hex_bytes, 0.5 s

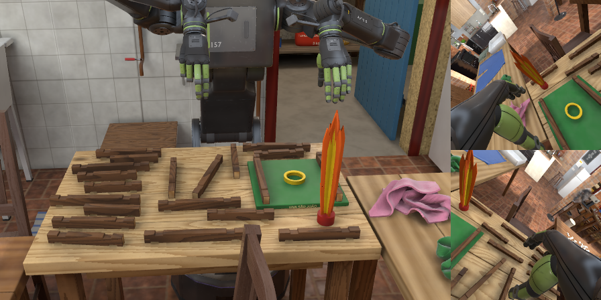R -66 440 1210, 0 100 0, 5 0 -100, 84, tips 15 -4 124, 24 93 126, 6 97 125, -10 40 66, -21 39 60. L 266 457 1224, 0 100 0, -5 0 100, 96, tips 15 12 123, 21 -106 124, 4 -106 125, -13 -107 122, -28 -104 102. Base. Camera 733, 0 46 89, 100 1 0

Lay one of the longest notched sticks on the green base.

35495D9E57F481784987E8028E68067FF7248037FF70A80180080080080080080070C6875CF7FF8047E2000800800800800800800800800800800800800800800800800800800
